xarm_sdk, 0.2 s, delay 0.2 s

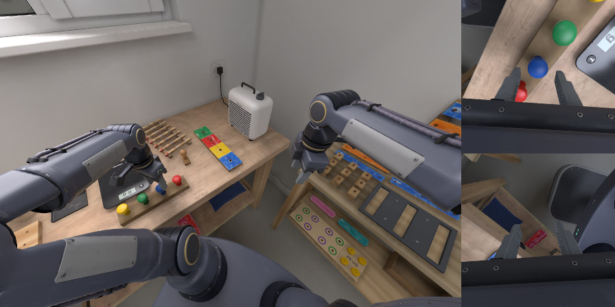R 382 -51 181, 0 0 -100, -94 -34 0, 50. L 209 392 89, 0 0 -100, 1 100 0, 50. Base. Camera 44 32 575, 62 26 -74, 39 -92 0
right.set_servo_cartesian([381.6, -50.9, 181.2, -179.9, -0.2, -69.9])
right.set_gripper_position(387)
left.set_servo_cartesian([208.6, 392.1, 89.0, -179.8, -0.1, 179.5])
left.set_gripper_position(389)
base.move(0.0, 0.0, 0.0)

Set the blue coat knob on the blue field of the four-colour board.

left.set_servo_cartesian([208.6, 391.7, 49.0, -179.9, -0.1, 179.5])
